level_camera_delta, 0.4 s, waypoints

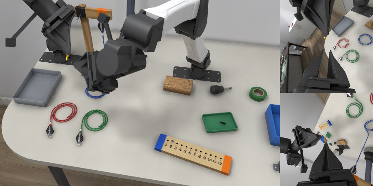R -206 461 578, 67 67 -33, -41 70 58, 1. L -164 473 535, -81 55 18, 57 70 43, 20. Camera 767, 0 74 67, 100 0 0

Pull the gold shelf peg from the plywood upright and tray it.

R500500500500500500499 L483498507501504502500
